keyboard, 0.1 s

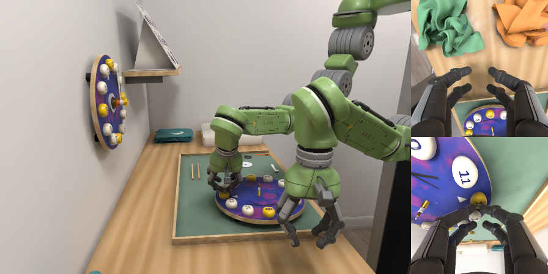R 48 387 778, -2 88 47, -100 -2 -2, 5, tips 18 -13 146, 18 8 143, -18 13 146, -18 -13 146. L 186 339 458, 0 100 0, -99 0 12, 29, tips 19 23 147, 18 -23 146, -18 -23 146, -18 22 146. Base. Camera 463, -1 29 96, 100 2 0

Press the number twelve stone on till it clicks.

R> r1 z15 index 0 4 1 L> x1
